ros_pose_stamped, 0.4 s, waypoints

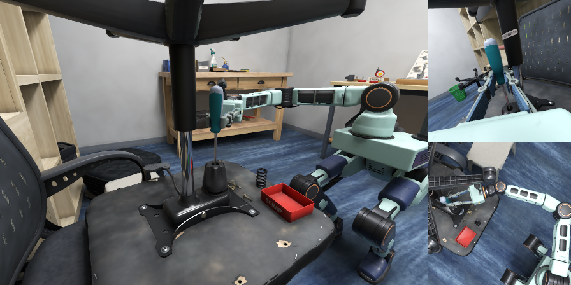R 704 -42 771, 66 76 0, 76 -66 1, 21. Base. Camera 942 390 886, -45 -83 -33, -88 47 0
pose: {position: {x: 0.7036, y: -0.0415, z: 0.7707}, orientation: {x: -0.642, y: -0.299, z: -0.645, w: 0.288}}
gripper: {position: 0.0213}
base: {forward: 0.0000, left: 0.0000, turn_left: 0.000}

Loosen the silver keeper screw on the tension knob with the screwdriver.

pose: {position: {x: 0.7056, y: -0.0431, z: 0.7707}, orientation: {x: -0.603, y: -0.375, z: -0.602, w: 0.366}}
gripper: {position: 0.0000}
base: {forward: -0.0002, left: 0.0001, turn_left: 0.000}
